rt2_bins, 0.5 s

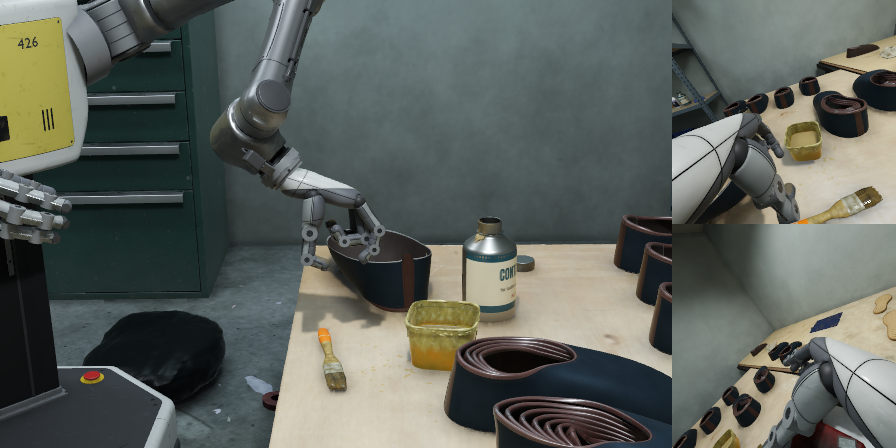R 626 -198 297, 37 86 -35, 92 -39 3, 104, tips 9 -10 133, 25 112 135, 7 113 135, -11 113 131. L 690 197 124, 31 -9 -95, -55 -83 -10, 25, tips 15 -20 123, 17 -76 124, 6 -47 79, -11 -43 71. Camera 1698 -729 644, -70 64 -32, 68 74 -3

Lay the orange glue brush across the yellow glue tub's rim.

0 128 127 128 128 128 128 0 128 128 128 128 128 128 128 128 128 128 128 128 134 96 67 149 172 141 208 128 125 128 128 130 128 128 128 129 128 129 128
